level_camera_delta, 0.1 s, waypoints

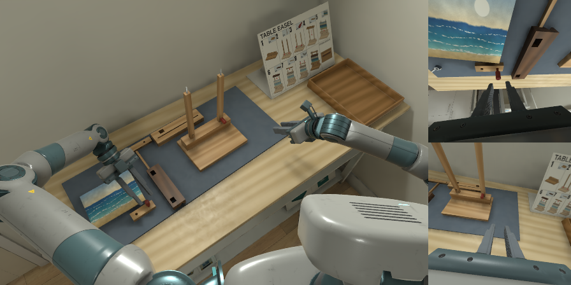R 235 891 676, -41 72 55, 80 -1 60, 26. L -244 967 441, 54 71 -46, 65 0 76, 35. Base. Camera 1061, -1 82 57, 100 1 0

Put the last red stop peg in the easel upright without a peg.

R501500500500501500500 L499518500500501500500 B500500500
